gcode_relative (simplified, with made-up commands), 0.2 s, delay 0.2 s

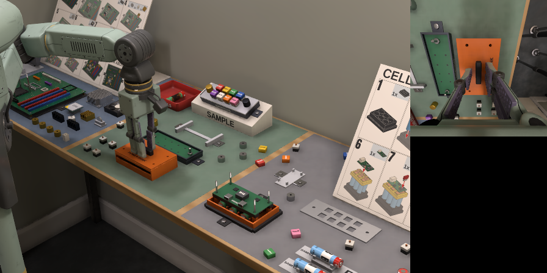R 533 -187 54, 0 0 -100, -94 33 0, 27. Base. Camera -648 -953 856, 78 40 -49, 43 -90 -5

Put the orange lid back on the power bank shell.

G91 G1 X0.0 Y0.0 Z0.0 A0.0 B0.0 C0.0 S0.4
